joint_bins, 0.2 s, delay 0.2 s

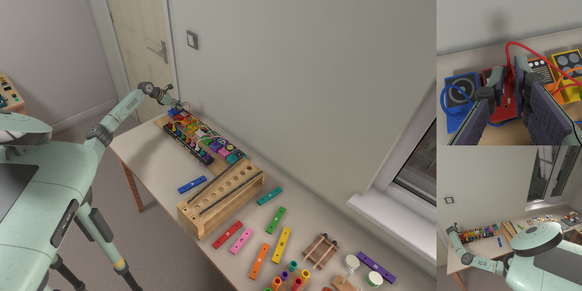R joints -13 82 65 47 90 61 32, 1002 -248 130, 39 -62 -69, -84 -53 0, 11. Torso joints 571. Base. Camera -330 -585 1108, 71 6 -70, 8 -100 -1

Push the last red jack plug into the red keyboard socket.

128 126 128 128 128 127 129 14 128 128 128 128
